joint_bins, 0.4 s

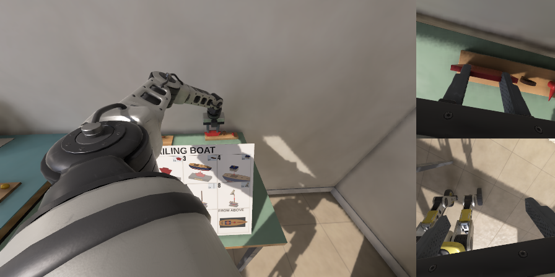R joints 146 63 -122 119 -61 96 -140, 339 -269 1172, 0 0 -100, 18 -98 0, 110. L joints 88 65 -121 56 -85 54 -125, 463 612 879, 12 23 -97, 88 -47 0, 43. Torso joints 467. Base. Head 57 39. Camera 86 72 1351, 42 65 -63, 84 -54 0

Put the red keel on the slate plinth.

128 128 128 128 128 128 128 255 135 132 128 134 124 134 130 76 128 128 128 128 128 128
